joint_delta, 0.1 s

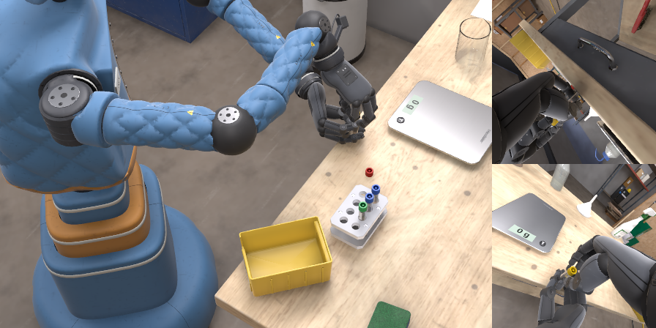R joints 100 28 -89 81 56 -102 102, 649 -234 80, 0 0 -100, 59 -81 0, 27, tips 17 25 124, 25 68 125, 6 69 125, -13 40 66. L joints 80 -7 -93 52 -1 5 -21, 660 -235 28, 87 -48 -7, 49 85 21, 0, tips 26 -48 120, 25 -60 123, 6 -33 82, -13 -49 118. Torso joints 304. Camera 314 -1375 1409, 5 62 -78, 98 -17 -7

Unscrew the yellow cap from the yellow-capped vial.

R501500501500501498499499t500499500i500500500m500500500r500500500 L500500500500500500500501t501483491i499512495m500495510r501509494
